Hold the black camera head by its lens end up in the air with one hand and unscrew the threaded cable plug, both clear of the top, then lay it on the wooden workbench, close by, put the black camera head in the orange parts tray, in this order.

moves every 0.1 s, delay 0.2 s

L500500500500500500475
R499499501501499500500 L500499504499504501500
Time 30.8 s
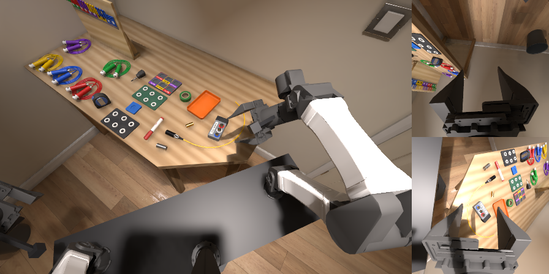C561 R520619322441579517467457584075 L373631267461577551450528418075

R499497504504498501500 L499496509496511502500
R498495508508496502500 L499493518493520505500
R496492510511493502500 L499492526491528507500
R495490513513491502500 L500492535489535509500
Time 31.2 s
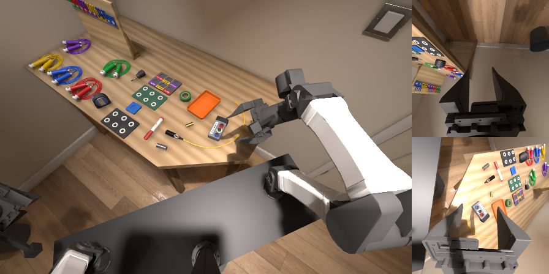C561 R520618323441578519466455582075 L373630270464578552442525422050

R494488515516491503500 L501492542488540511500
R493487516518490503500 L505493548488544512500
R494486517519489502500 L509494552489545512500
R494485517520489502500 L514497556490545512500
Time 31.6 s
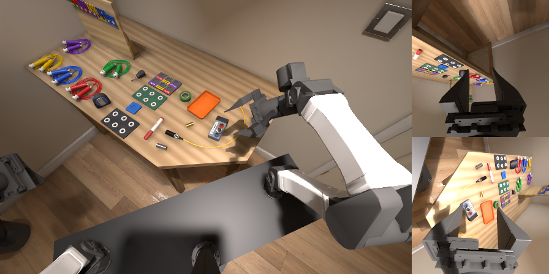C561 R518614328436572526459440568075 L373627284479582554411506456050

R494484517520488502500 L520500559491545513500
R494483517521488502500 L527503561492546513500
R494483517522488501500 L533506561493546513500
R494483517523488501500 L538509558494544512500
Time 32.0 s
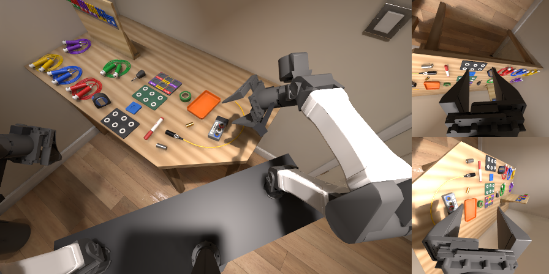C561 R516609334430563533452424544075 L379626305497586550402488514050

R494482518524489501500 L543512555495542512500
R494482517524489501500 L548514551496541511500
R494481517524489500500 L552516547497540510500
R494480517525488499500 L555518543497538510500
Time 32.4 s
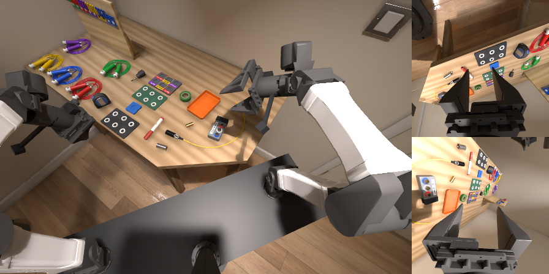C561 R514602341424551540449415512075 L394629328509590542428476566050

R494480517527488499500 L557519538498536510500
R494479517528489499500 L559521533498535509500
R494477518529489499500 L561523528498535508500
R495474519532488498500 L562525523499534508500
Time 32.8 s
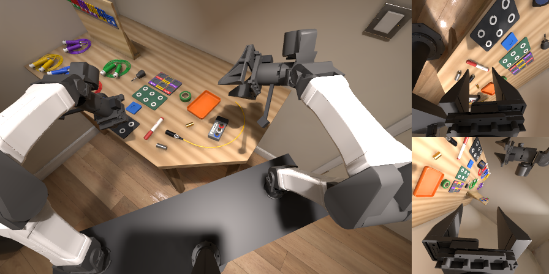C561 R512595347418538543449418476075 L415636344516593534472472592050

R494472520535487497500 L564527519499532508500
R494469520539487497500 L562529514499529507500
R494465522543487497500 L557531511500527506500
R493465519542488496500 L545528506500521505500
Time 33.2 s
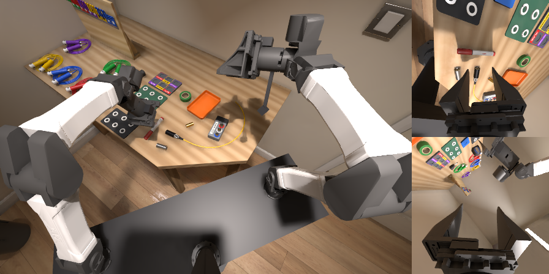C561 R510585355412522543454438436075 L439645353519595525516472595050

R494468516539490496500 L531523503500514503500
R495474512532493497500 L519517501500508502500
R496480509524495498500 L509512501500504501500
R498487505515497499500 L504507501
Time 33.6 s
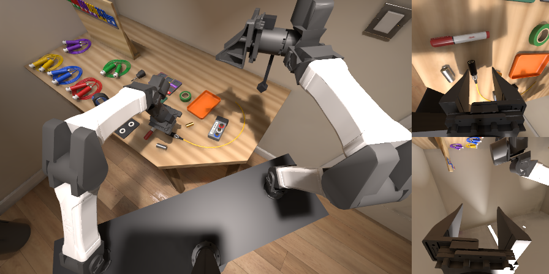C561 R508573362407505537463483409075 L454655355520596520540474588050

R499493503
R499497501503499500500
R500499500
L500501500500501500490
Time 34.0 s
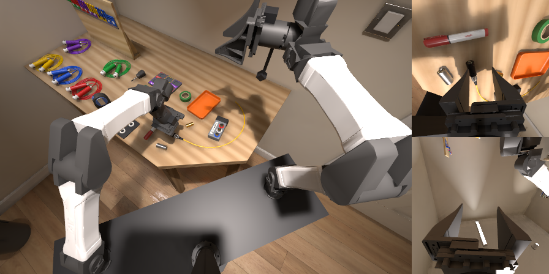C561 R507569364406500534466499406075 L456657355520596519542474587050

L500505497500500500500
L501512492500498500500
L501518489500496499500
L503523489500495498500
